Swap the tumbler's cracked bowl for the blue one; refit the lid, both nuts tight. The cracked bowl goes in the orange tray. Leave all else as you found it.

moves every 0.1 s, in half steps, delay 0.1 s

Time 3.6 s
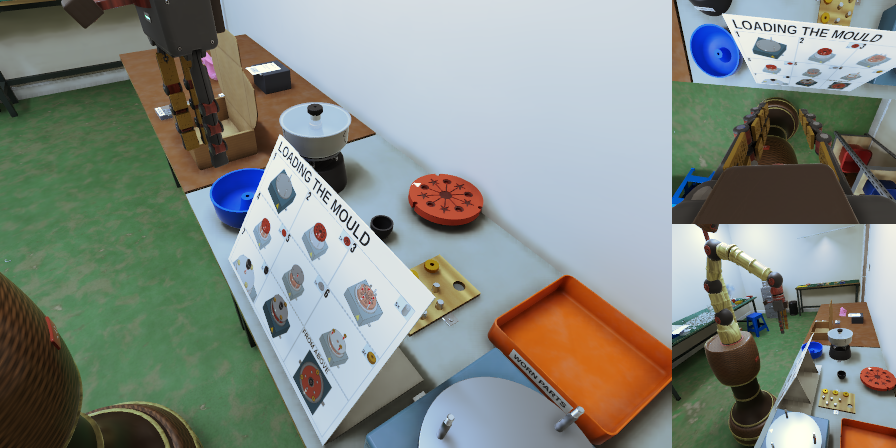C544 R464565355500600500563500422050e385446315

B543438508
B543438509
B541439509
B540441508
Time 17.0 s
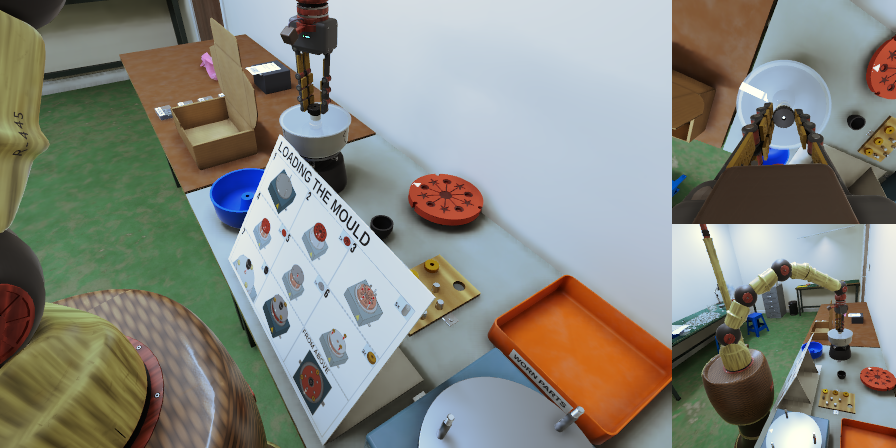C544 R487599457500600500595500470034e460485364

R500496492499384501500
R500496492499384501500
R501496490500382500500
R502496491500382500500
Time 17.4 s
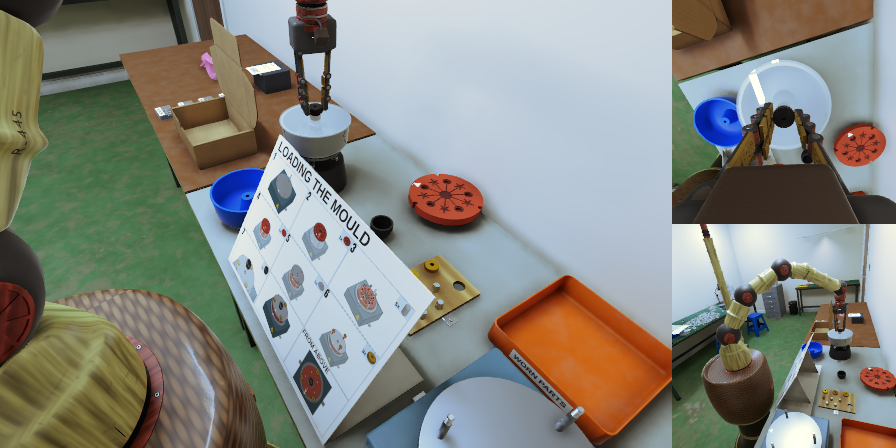C544 R486598457500600501586500550034e460484364

R502496491499382499500
R504496493499382499500
R504496493499382499500
R505496494499384499500
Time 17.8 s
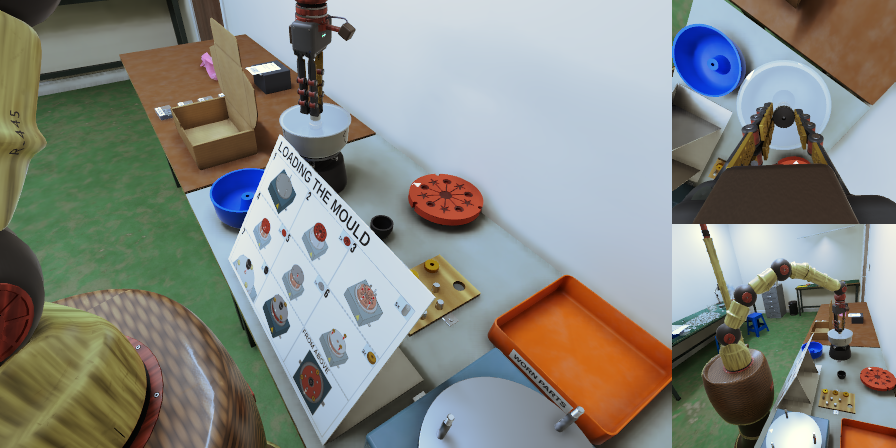C544 R486598457499600500520500598034e460485364

R505496494500384497500
R504496496501382499512
R506496497501382499500
R506496497501390499500
